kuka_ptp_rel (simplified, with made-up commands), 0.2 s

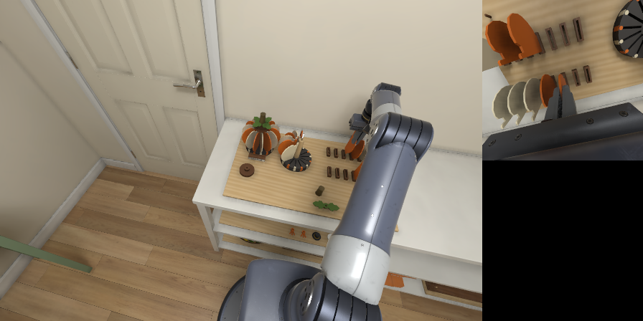R joints 15 71 30 0 79 -15, 702 -168 961, 2 0 -100, 0 100 0, 3. Torso joints 570. Base. Camera 16 169 1588, 60 14 -79, 22 -97 0

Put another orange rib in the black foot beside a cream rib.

PTP_REL {A1 -0.85, A2 -4.05, A3 3.43, A4 -0.02, A5 0.63, A6 0.86}
GRIP(0.4)
